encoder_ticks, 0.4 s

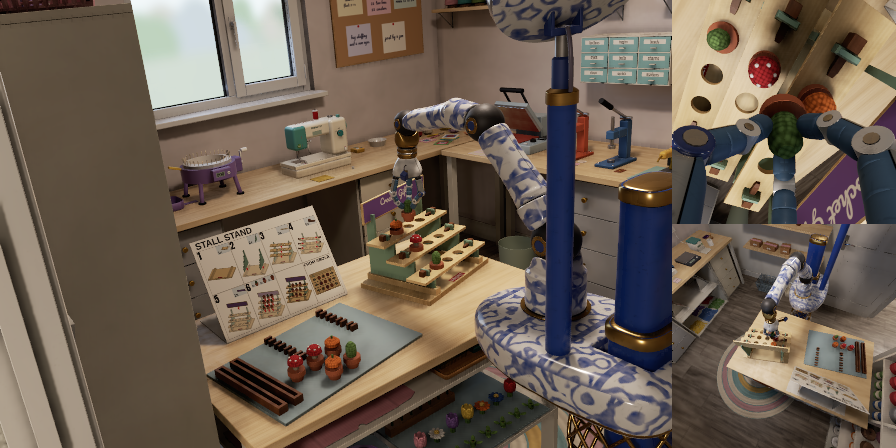R joints 7 37 4 65 0 75 -17, 617 -26 1062, 5 2 -100, 97 22 5, 22, tips 0 -18 146, 17 10 146, -16 10 146. Torso joints 536. Base. Camera -786 1147 1661, 79 -51 -33, -57 -82 -10
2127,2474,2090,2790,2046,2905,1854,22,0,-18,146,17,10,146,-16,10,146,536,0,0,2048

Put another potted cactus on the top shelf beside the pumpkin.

2167,2607,2089,2618,2046,2928,1796,7,0,-7,141,5,3,139,-3,2,139,536,0,0,2048
